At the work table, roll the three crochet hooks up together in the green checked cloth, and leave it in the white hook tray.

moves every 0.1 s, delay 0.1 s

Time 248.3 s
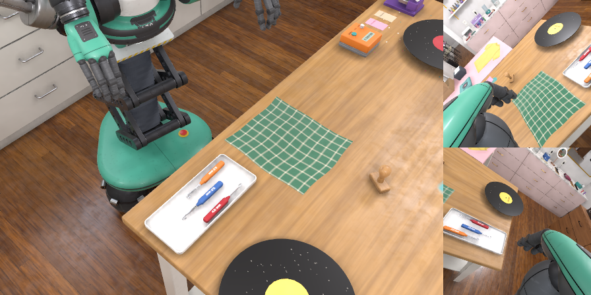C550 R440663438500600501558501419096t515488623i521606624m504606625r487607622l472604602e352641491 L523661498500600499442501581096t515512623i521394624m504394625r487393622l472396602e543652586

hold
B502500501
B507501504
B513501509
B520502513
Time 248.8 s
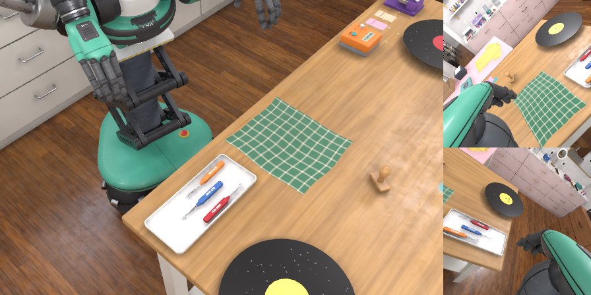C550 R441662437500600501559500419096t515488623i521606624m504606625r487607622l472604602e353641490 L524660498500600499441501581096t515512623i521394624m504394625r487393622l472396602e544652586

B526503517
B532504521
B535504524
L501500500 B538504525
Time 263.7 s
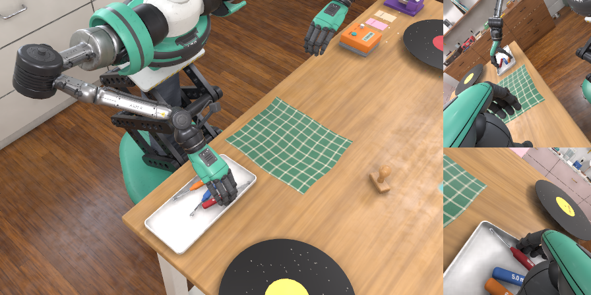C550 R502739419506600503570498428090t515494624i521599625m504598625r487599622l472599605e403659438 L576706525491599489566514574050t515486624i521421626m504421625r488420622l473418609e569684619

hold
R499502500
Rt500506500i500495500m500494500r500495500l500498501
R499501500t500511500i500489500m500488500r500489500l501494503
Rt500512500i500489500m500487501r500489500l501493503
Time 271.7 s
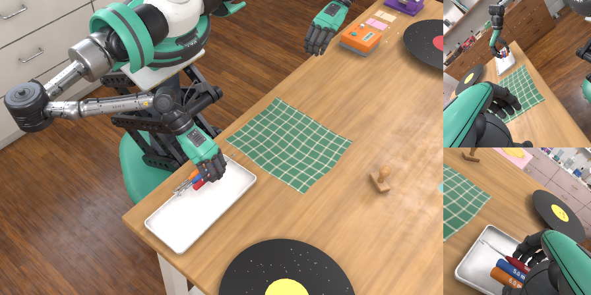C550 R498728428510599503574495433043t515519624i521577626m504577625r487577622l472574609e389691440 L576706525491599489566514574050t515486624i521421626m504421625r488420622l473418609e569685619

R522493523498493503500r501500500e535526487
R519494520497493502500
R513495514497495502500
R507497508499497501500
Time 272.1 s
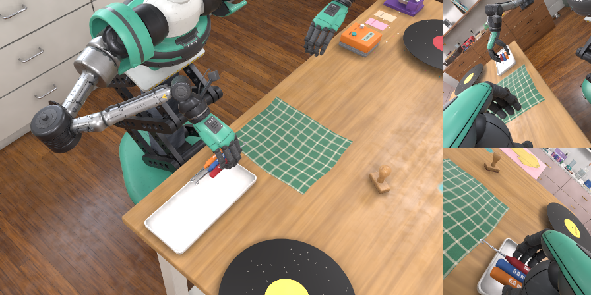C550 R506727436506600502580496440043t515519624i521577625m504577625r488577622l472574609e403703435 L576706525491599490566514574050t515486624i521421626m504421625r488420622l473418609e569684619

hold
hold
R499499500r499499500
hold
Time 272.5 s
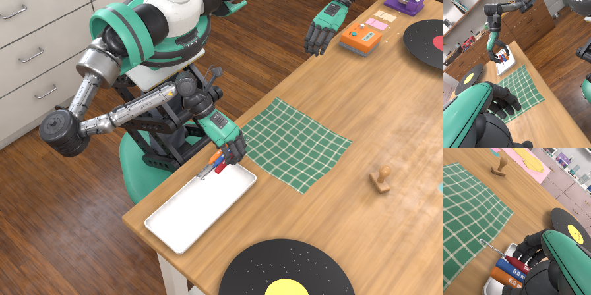C550 R508726439504600500583496444043t515519624i521577625m504577625r488577622l472574609e406705434 L576706525491599490566514574050t515486624i521421626m504421625r488420622l473418609e569684619

hold
Rr500499500
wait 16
Rm500496499
hold
hold
hold
hold
hold
hold
hold
hold
hold
hold
Rr501499500
hold
R504500503
R516501511r500499500
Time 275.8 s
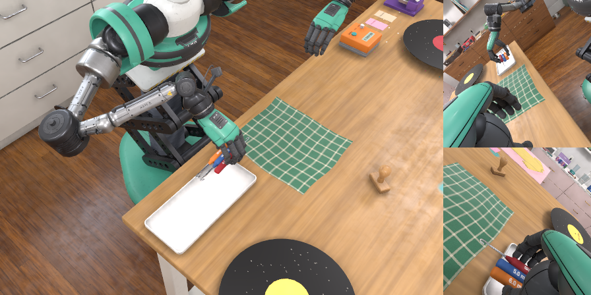C550 R508726439504600500583496444043t515519624i521577625m504577625r488577622l472574609e406705434 L576706525491599490566514574050t515486624i521421626m504421625r488420622l473418609e569684619

R528502520501500500500
R538503527
R541504530501500500500
R543504531501499500500e557513503
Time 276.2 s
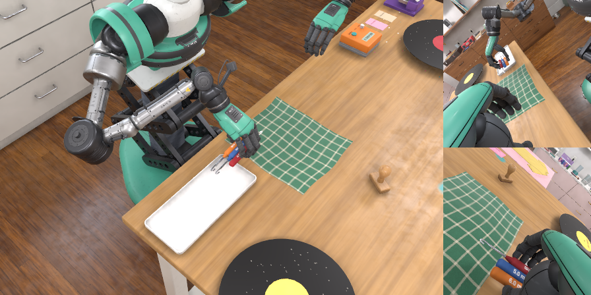C550 R520727447504600501583497444043t515519624i521577625m504577625r488577622l472574609e420712432 L576706525491599490566514574050t515486624i521421626m504421625r488420622l473418609e569684619

R542503531e554508506
R542503531501500500500e552505509
R542504531501500499500t501511499e550505512
R543504530501500499500e548503515
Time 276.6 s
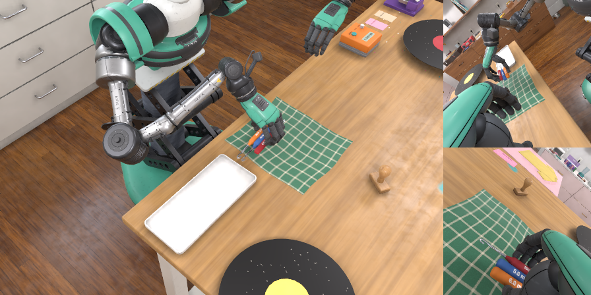C550 R537728459504600503583499444043t515519624i521577625m504577625r488577622l472574609e443716434 L576706525491599490566514574050t515486624i521421626m504421625r488420622l473418609e569684619

R539505528501499499500e541502515
R528509520t501511498
R515513511
R505510504
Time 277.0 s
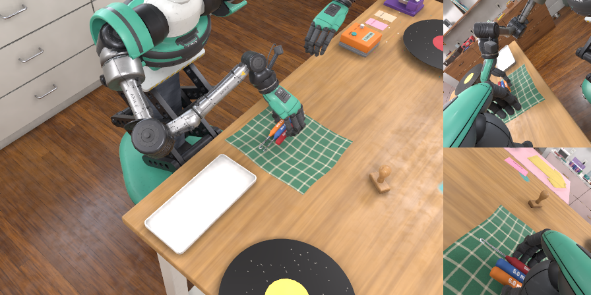C550 R550730468504600504583499445043t516519625i521577625m504577625r488576622l472574609e459717440 L576706525491599490566514574050t515486624i521421626m504421625r488420622l473418609e569684619

Rt500511498
hold
hold
hold
hold
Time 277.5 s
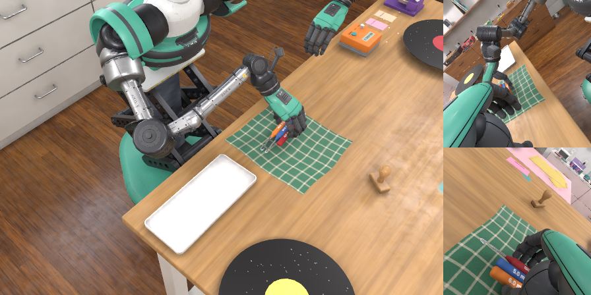C550 R552733469505600504583498445043t516519624i521577625m504577625r488576622l472574609e460718440 L576706525491599490566514574050t515486624i521421626m504421625r488420622l473418609e569684619

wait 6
Ri500494500
hold
Rt499511498
hold
Ri500494499
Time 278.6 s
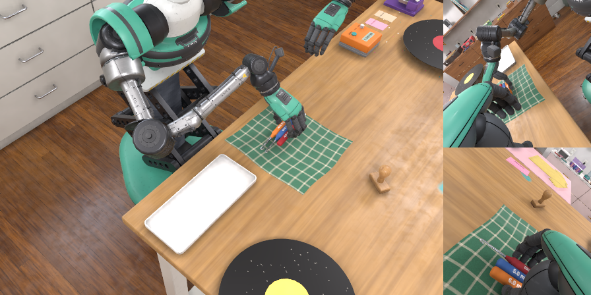C550 R552733469505600504583498445043t516519624i521577626m504577625r488576622l472574609e460718440 L576706525491599490566514574050t515486624i521421626m504421625r488420622l473418609e569684619

Rt500511498
hold
hold
hold
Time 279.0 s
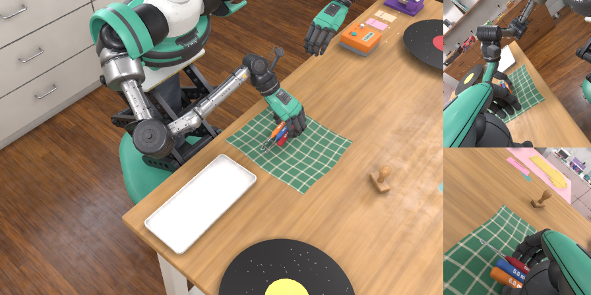C550 R552733469505600504583498445043t515519624i521577626m504577625r488577622l472574609e460718440 L576706525491599490566514574050t515486624i521421626m504421625r488420622l473418609e569684619

hold
hold
Rt501511498
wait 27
R499508503500507500500
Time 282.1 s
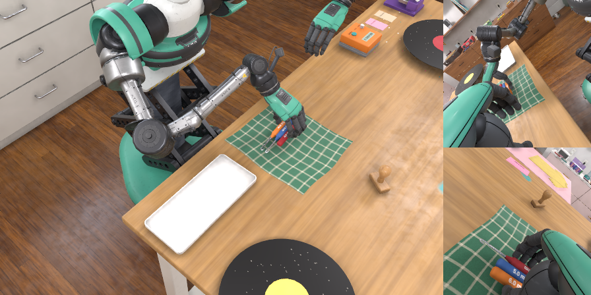C550 R552733469505600504583498445043t515519624i521577626m504577625r488577622l472574609e460718440 L576706525491599490566514574050t515486624i521421626m504421625r488420622l473418609e569684619

R498517506500512500500
R498519506500511501500
R499514503t500508499i500496499m500497499
Rt500503500i500499500m500499500
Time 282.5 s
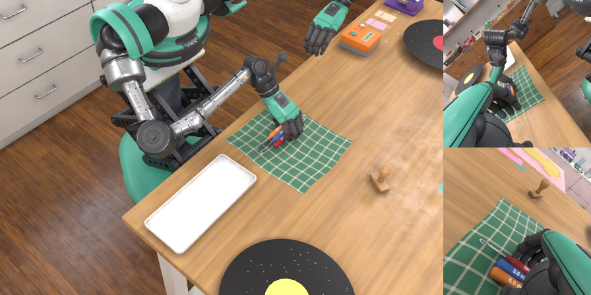C550 R551738470505600503576499435043t515519624i521577626m504577625r488577622l472574609e461721442 L576706525491599490566514574050t515486624i521421626m504421625r488420622l473418609e569684619

R500503500t500499500i500501500m500501500r500501500l500501500
R500502500500500500500i500501500m500501500r500502500l500502500
Rt500498500i500502500m500502500r500503500l500503500
Rt500497500i500502500m500503500r500503500l500503500
Rt500493500i500505500m500506500r500505500l500507500
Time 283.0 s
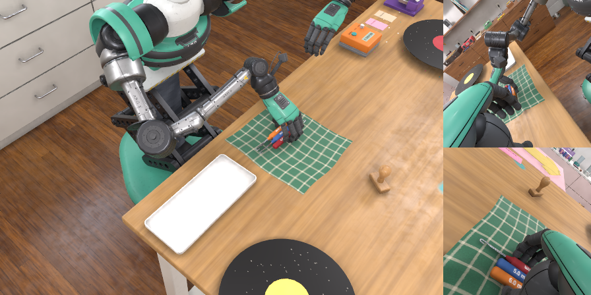C550 R551739471505600503575498434046t515518624i521579626m504578625r488578622l472575609e461721443 L576706525491599490566514574050t515486624i521421626m504421625r488420622l473418609e569684619

Rt500492500i500503500m500506500l501506500
Rt500491500m500506500l500506500
Rt500492500m500503501l500504500
R499500500t500493500
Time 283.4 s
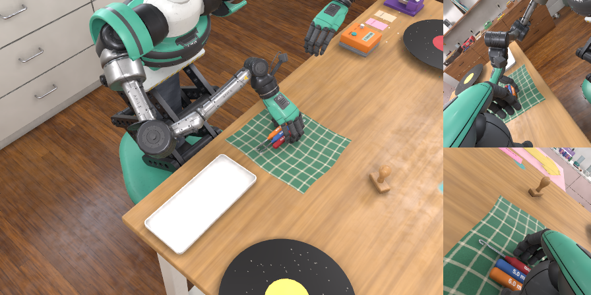C550 R551739470505600503575498434054t515514624i521583626m504583625r488583622l473582609e461721443 L576706525491599490566514574050t515486624i521421626m504421625r488420622l473418609e569684619

R499490500
R500479500t500498501
R501472500t500503500m500499500
R500475501t500504500m500498500
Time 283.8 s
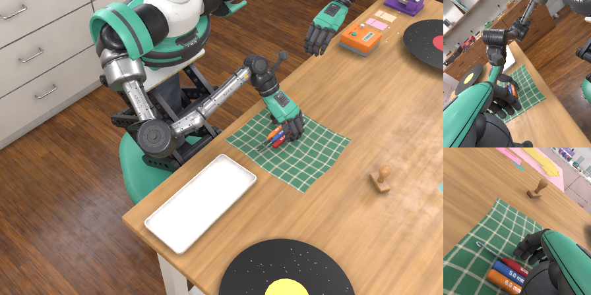C550 R551736470505600503575498434062t515507624i521583626m504585626r488583622l472585609e462720443 L576706525491599490566514574050t515486624i521421626m504421625r488420622l473418609e569684619

R500484500
R499493500m500498500
hold
hold
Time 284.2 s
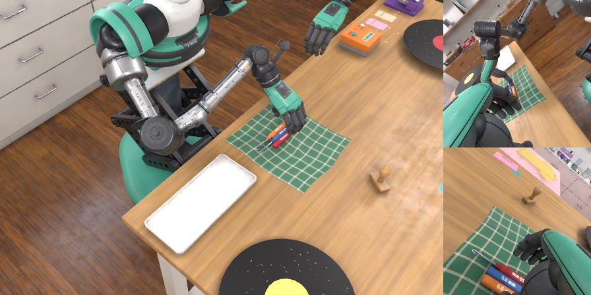C550 R551729470505600503576498435057t515511624i521583626m504583626r488583622l472585609e464718443 L576706525491599490566514574050t515486624i521421626m504421625r488420622l473418609e569684619

R500500500
Lt500501500i500499500m500501500
Lt500507501i499492501m500511495r500506498l500501500
Lt500516501i496483501m501526480r501526487l502517498
Lt500522499i495479498m502532462r502537467l505536484
Lt501520498i496483497m502523458r502532453l506540462
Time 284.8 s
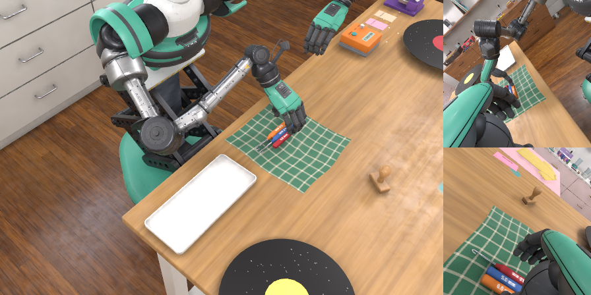C550 R551729470505600503576498435057t515511624i521583626m504582626r488583622l472585609e464718443 L576706525491599490566514574055t514493625i520411627m505434619r488429618l473423609e569684619

Lm501510470r502513461l504524455
Li499496499r501502478l501507470
Lr500500493l500500489
Lr500500498l501500498
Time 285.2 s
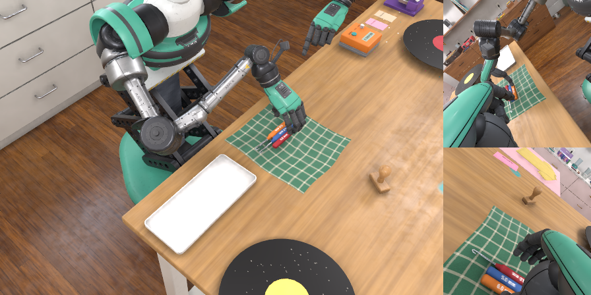C550 R551729470505600503576498435057t515511624i521583626m504582626r488583622l472585609e464718443 L576706525491599490566514574071t515512623i516395624m506457577r490460571l479462568e569684619

Ri500501500m500499499 Lr500500498l501500498
Rt500495501i499507501m500489496r500493498l500498500
Rt500487501i497515500m501470479r500473487l503482499 Lr500500499l500500498
Rt500480499i495517499m502465461r501461468l506462485
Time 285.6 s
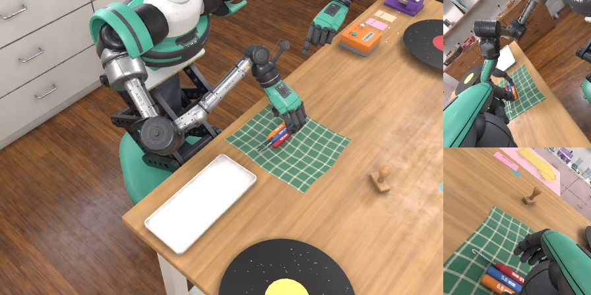C550 R551729470505600503576498435058t515508625i521587626m504575623r488579621l472583609e464718443 L576706525491599490566514574072t516512623i515395624m506457575r490460566l479462561e569684619

Rt500482498i495515497m502475457r502466455l506457460
Rm501490474r501484459l503475456 Ll500499499
Rr501497477l501493470
Rm500500495l500501487
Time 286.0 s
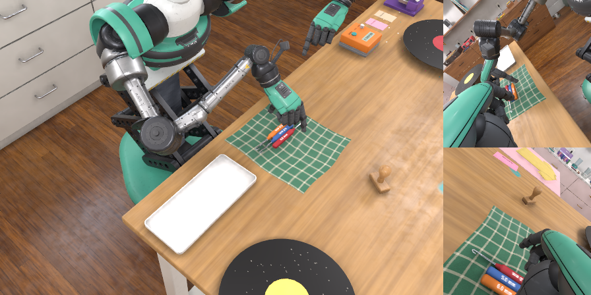C550 R551729470505600503576498435071t515488623i515605624m506543579r489540571l478538568e464718443 L576706525491599490566514574072t516512623i515395624m506457575r490460566l479461560e569684619

Rr501500498l501500495
Rr500500498l501500496
hold
Rl500500499
hold
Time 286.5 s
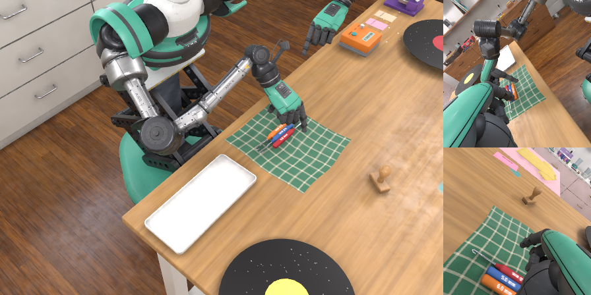C550 R551729470505600503576498435072t515487623i515605623m506544575r490540566l479539560e464718443 L576706525491599490566514574072t516512623i515395624m506457575r490460566l479461560e569684619

R499500500500499500500t500503501i500490502 Lt500492501i500503501
R493500500499492500500t500509502i500485502 Lt500486502i500508502
R487500499499486500500t500511501i500483501e480499489 Lt500484501i500511501
R483500498498482500500t500511500i500487500e474498486 Lt499487500i499512500
R483500499498480500500t500510500i500488500 Lt500489500i500511500
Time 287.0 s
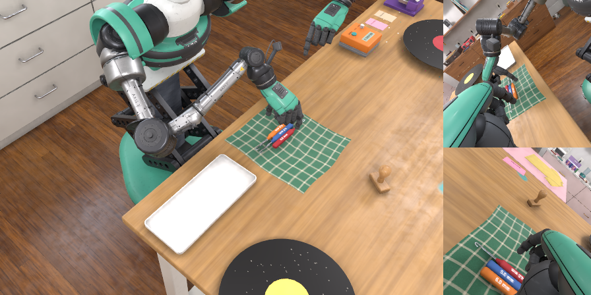C550 R548729470504600503583498445054t515497625i515589625m506544574r490540566l479539559e461718441 L576706525491599489566514574052t515498625i515405626m506457575r490460566l479461560e569684619

R483501499498479500500t500511500i500487500 Lt500488500i500512500
R483501499498479500500t500513500i500495500 Lt500492500i500513500
R482500499498480500500t500511500i500495500 Lt500495500i500511500
R482500499498480500500t500510500 L498501498t500497500i500505500
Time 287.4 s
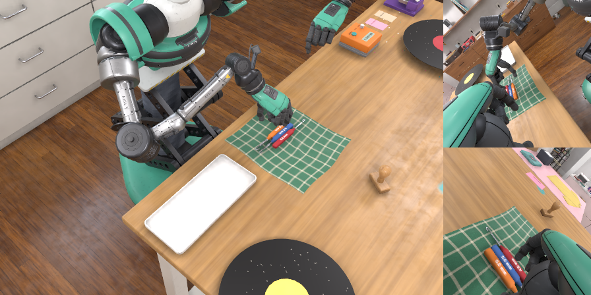C550 R541730470504600500596496471034t515511624i515577625m506544574r490540566l479539559e450717436 L576706525491599490566514574032t515485624i515420625m506457575r490460566l479461560e569684619

R482500499498480500500t500501500i500495500m500500499 L490507493500500499500i500504500
R483501499498480500500t500504500i500491499m500500497r500500498l500501498 L482513486501501497500t500498500
R482501499498480501500i499500500m500500501r500500501l501500500 L478517483501501496500t500500499
R482501498498480501500t500504500i500499500m500500501r500500501 L477517482501500496500t500490498i501511498m500499498r500500499l500500499
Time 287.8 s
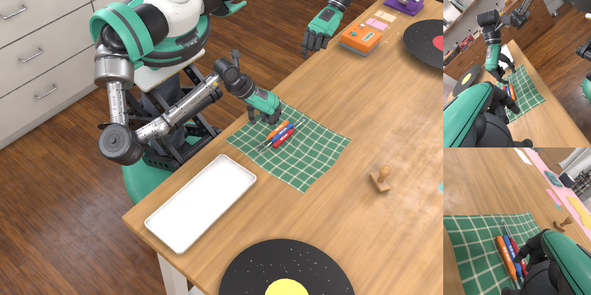C550 R535730470504600498600496495027t515516625i515572625m506544573r490540565l479539559e440717434 L573709522492599490567513574027t515483625i515425625m506457575r490460566l479461560e570684618

R483500499498480500500t500501500i500504501l500500501 L477518482501500497500t500498500i500501500m500499500r499500500l501500500
R483501499498480500500i500502500 L477517482501501497500t500493500i500507499m500500499r500500499l500500499
R483501499497480500500 L477518482500501496500t500503501i499495501m500500501r500500501l500500501
R482501499498480501500 L477517482500500496500
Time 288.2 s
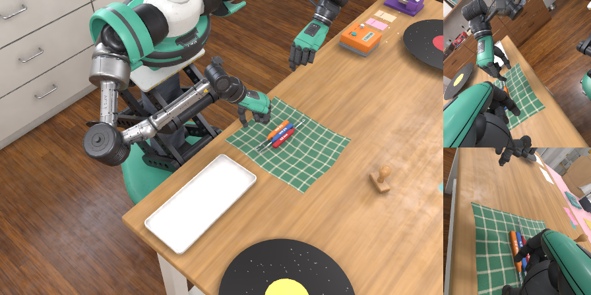C550 R527730469504600496596497526025t515519625i515574626m506543574r490540566l478539560e431715433 L563717514498600492568507573019t515477624i515430625m506457574r490460565l479461559e572685615

R482500499498479501500 L477517482500500496500e506498486
R482501498498479500500 L477517482501500496500
R483501498498480500500 L477517481501501496500
R483502499498481501500 L477518482501501497500
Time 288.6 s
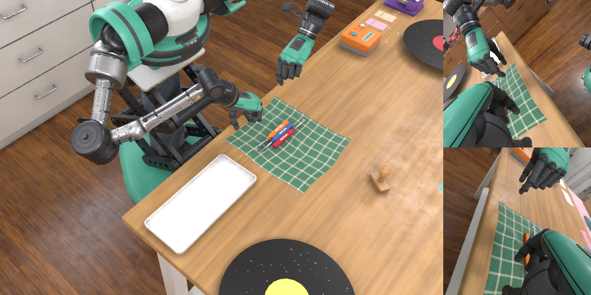C550 R520731469506600494585498553025t515519625i515574625m506543574r490540566l478539560e424713432 L554724507503600493568503573024t515480624i515426626m506456574r490460566l478461560e574685609

R484500499498482501500 L479517483500501497500
R486500499498484500500 L482514486500500497500
R491500500499490500500 L488508491
hold
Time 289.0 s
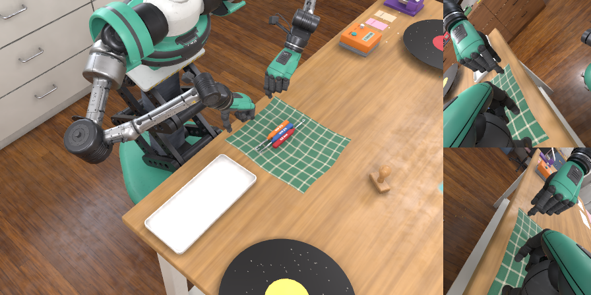C550 R514731468507599492570500571025t515519625i515574625m506543574r490540566l478539560e420712433 L546730500507600494569499572024t515480624i515426626m506456574r490460566l478461560e577686601

hold
hold
R500501500 L500501500
R500508499 L499508499
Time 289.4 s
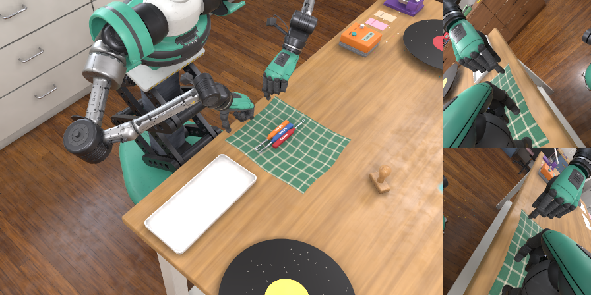C550 R514731468507599493569500572025t515519625i515574625m506543574r490540566l478539560e420712433 L546731500507600494569499573024t515480624i515426626m506456574r490460566l478461560e578687599

R500516498 L498516498
R500519498 L498518498
R500516498 L498516498
R500513499 L499513499
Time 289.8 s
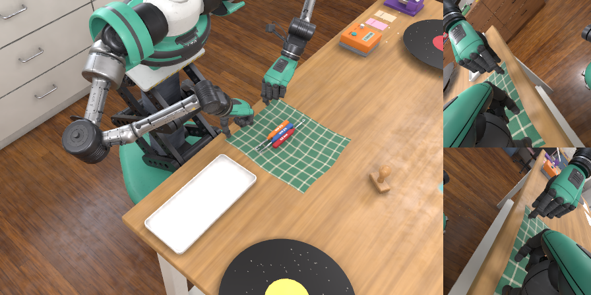C550 R514737468507600493569500572025t515519625i515574625m506543574r490540566l478539560e418713433 L545736499507600494569499573024t515480624i515426626m506456574r490460566l478461560e578688599

R500511500 L499512500
R500507500
Rt500501500 L500503501
hold
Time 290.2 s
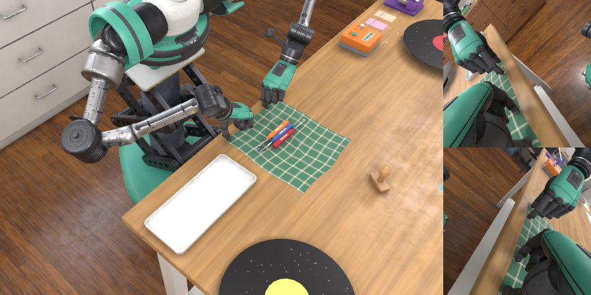C550 R514740468508599492569500572025t515519624i515574625m506543574r490540566l478539560e417714434 L545739499508599493569500573024t515480624i515426625m506456574r490460566l478461560e578690598

hold
R501504500t500505500i500496500 L500503499t500494500i500505500e501497497
R502503501 L499504498
R502503502i500496500 L498504498
R503503502t501506500i500495500 L498504498t500495500i500505500
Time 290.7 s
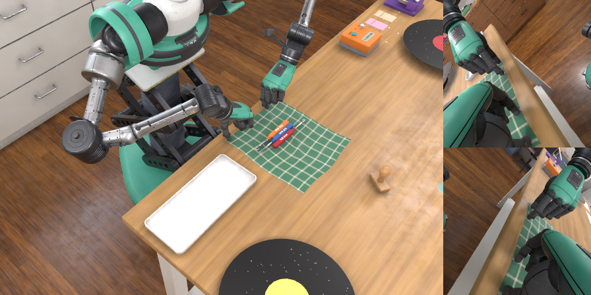C550 R514740468507599492569500572023t514520625i515573625m506543574r490540566l478539560e418714434 L544739498507599493569500573020t515478624i515428625m506457574r490460566l478461560e578689598

R503503503 L498504498i500505500
R503503503t501506500i500496500 L498504498t501494500i501505500
R502503502t501506500i500496500 L498504498t501494500i501505500
R503503502t501507499i500496500 L498504498t501493500i501505500
